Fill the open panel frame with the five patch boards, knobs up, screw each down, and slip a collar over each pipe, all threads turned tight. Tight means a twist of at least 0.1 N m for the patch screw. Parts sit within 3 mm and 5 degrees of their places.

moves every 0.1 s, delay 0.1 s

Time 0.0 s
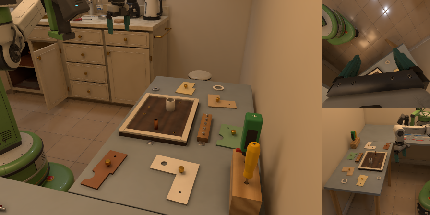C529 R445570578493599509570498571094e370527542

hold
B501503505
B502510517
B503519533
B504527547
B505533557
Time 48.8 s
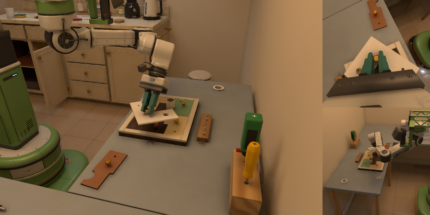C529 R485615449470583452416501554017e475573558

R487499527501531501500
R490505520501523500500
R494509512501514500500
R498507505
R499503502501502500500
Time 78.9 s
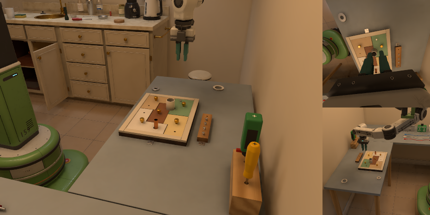C529 R521585508500600500597500474020e468512569

hold
B501499500
B505493501
B513482501
B521471501
B526464501
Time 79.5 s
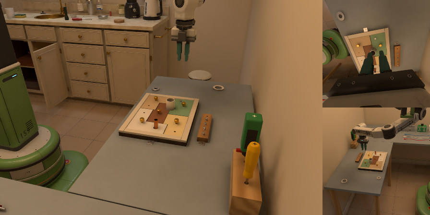C529 R524584502500600500597500474020e471512560

B528461502
B529460502
B526464501
B521471501
B514481501
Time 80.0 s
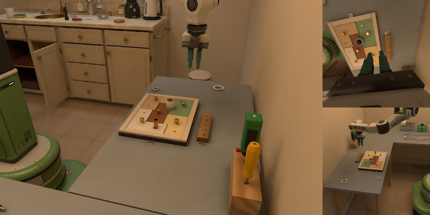C529 R532585480500600500597500475020e478512541

B506492500
R500499501
hold
hold
hold
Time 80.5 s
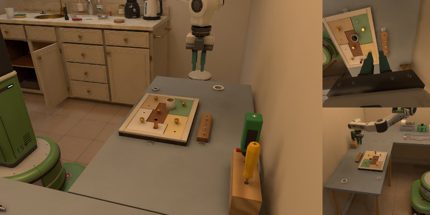C529 R535585475500600500597500475020e480512535

hold
R502506498500503500503
R504516497500507500500
R508530494500512500500
R513542491500517499500
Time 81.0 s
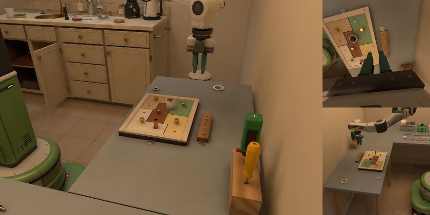C529 R536588474500600500595500470020e481514534

R516553488500522499500e510527475
R516558487500524500500e511528470
R515559489500523500500e508530469
R512557491500519499500e505531470
R507546495500511499500e501525477
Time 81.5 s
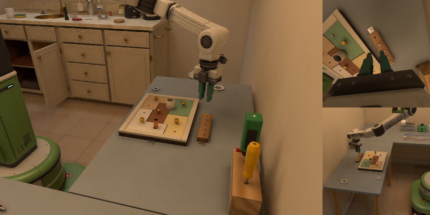C529 R544619468499600500575501433023e486532517

R503534498e499519484
R501522500e498512491
R500515500
R500508501
hold
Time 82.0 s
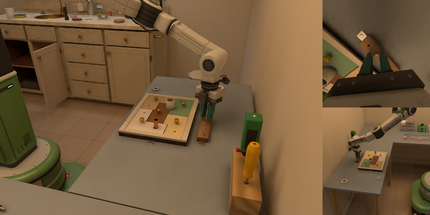C529 R546634467500600500570500429023e486538511

hold
hold
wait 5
R500499499
hold
R500500499
